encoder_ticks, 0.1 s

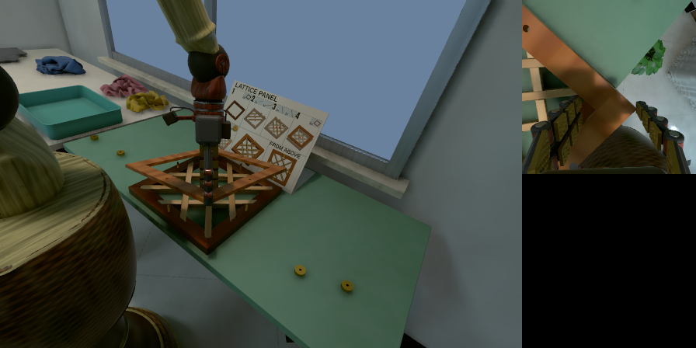R joints 29 -3 37 119 -26 35 43, 303 -231 170, -20 -17 -96, -75 -61 26, 78. Torso joints 249. Base. Camera -67 -546 567, 73 37 -57, 52 -85 12
2381,2010,2469,3400,1757,2449,2542,78,249,0,0,2048

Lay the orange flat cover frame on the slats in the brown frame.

2420,2024,2487,3406,1777,2381,2496,67,249,0,0,2048
